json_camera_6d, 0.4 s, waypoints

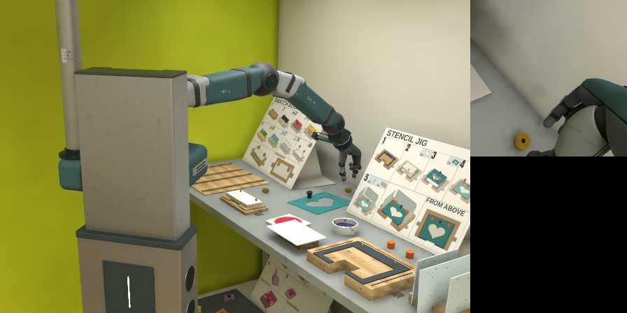R 398 67 2051, 0 96 28, 79 -17 60, 22, tips 15 21 124, 15 73 125, 6 44 74. Base. Camera 683, 0 -96 -27
{"arm": {"position": [0.398, 0.067, 2.051], "rotation": [-0.619, -0.218, 0.755, 0.786, -0.169, 0.595], "gripper": 0.022, "thumb": [0.015, 0.021, 0.124], "index": [0.015, 0.073, 0.125], "middle": [0.006, 0.044, 0.074]}, "base": [0.000, 0.000, 0.000]}

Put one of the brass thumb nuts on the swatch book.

{"arm": {"position": [0.401, 0.112, 2.072], "rotation": [-0.625, -0.217, 0.750, 0.780, -0.170, 0.602], "gripper": 0.022, "thumb": [0.015, 0.021, 0.124], "index": [0.015, 0.073, 0.125], "middle": [0.006, 0.044, 0.074]}, "base": [0.000, 0.000, 0.000]}
